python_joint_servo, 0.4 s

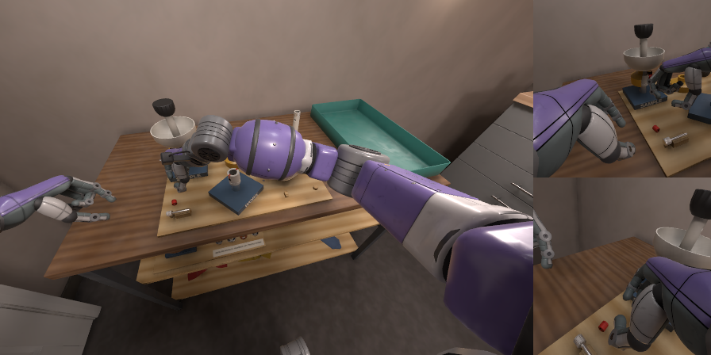R joints 91 25 -66 98 -134 59 -122, 567 71 84, -5 41 -91, 95 30 8, 14, tips 17 26 107, 17 67 108, 6 43 74, -10 40 66. L joints 58 65 -26 113 -100 50 -154, 520 204 118, 1 -51 -86, -97 21 -14, 15, tips 15 -26 124, 15 -68 126, 6 -44 74, -10 -40 66. Torso joints 369. Base. Head -24 47. Camera 177 -32 448, 62 -27 -73, -40 -92 0
right.servo_j([1.587, 0.430, -1.154, 1.713, -2.337, 1.030, -2.131])
right.gripper.move(0.014)
right.move_thumb(0.017, 0.026, 0.107)
right.move_index(0.017, 0.067, 0.108)
right.move_middle(0.006, 0.043, 0.074)
right.move_ring(-0.010, 0.040, 0.066)
left.servo_j([1.009, 1.126, -0.448, 1.981, -1.746, 0.869, -2.682])
left.gripper.move(0.015)
left.move_thumb(0.015, -0.026, 0.124)
left.move_index(0.015, -0.068, 0.126)
left.move_middle(0.006, -0.044, 0.074)
left.move_ring(-0.010, -0.040, 0.066)
torso.move(0.369)
base.move(0.000, 0.000, 0.000)
head.move(-0.413, 0.820)

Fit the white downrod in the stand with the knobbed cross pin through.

right.servo_j([1.569, 0.387, -1.184, 1.645, -2.328, 1.003, -2.161])
right.gripper.move(0.013)
right.move_thumb(0.017, 0.027, 0.107)
left.move_thumb(0.015, -0.025, 0.124)
left.move_index(0.016, -0.068, 0.125)
left.move_middle(0.006, -0.044, 0.075)
head.move(-0.412, 0.820)
